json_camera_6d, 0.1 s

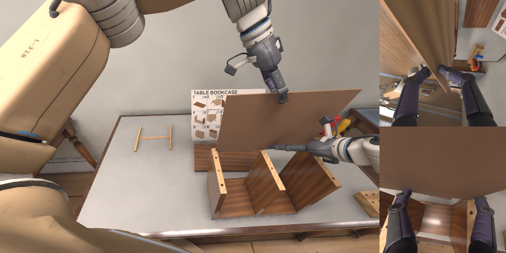R 360 60 519, -12 3 99, 99 -12 12, 126, tips 0 -74 146, 0 72 148. L 225 -75 379, 54 72 43, 7 -55 84, 0, tips 0 -2 142, 0 -14 144. Base. Head 28 44. Camera 701, 0 -72 -70
{"right": {"position": [0.360, 0.060, 0.519], "rotation": [-0.123, -0.992, 0.011, 0.985, -0.120, 0.122], "gripper": 0.126, "thumb": [0.000, -0.074, 0.146], "index": [0.000, 0.072, 0.148]}, "left": {"position": [0.225, -0.075, 0.379], "rotation": [-0.837, 0.424, 0.346, 0.069, -0.545, 0.835], "gripper": 0.000, "thumb": [0.000, -0.002, 0.142], "index": [0.000, -0.014, 0.144]}, "base": [0.000, 0.000, 0.000], "head": [0.487, 0.767]}

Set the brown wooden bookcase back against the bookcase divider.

{"right": {"position": [0.364, 0.059, 0.519], "rotation": [-0.122, -0.992, 0.009, 0.985, -0.120, 0.123], "gripper": 0.112, "thumb": [0.000, -0.074, 0.147], "index": [0.000, 0.065, 0.150]}, "left": {"position": [0.227, -0.079, 0.388], "rotation": [-0.838, 0.435, 0.330, 0.069, -0.515, 0.854], "gripper": 0.000, "thumb": [0.000, -0.029, 0.121], "index": [0.000, 0.032, 0.106]}, "base": [0.000, 0.000, 0.000], "head": [0.487, 0.767]}
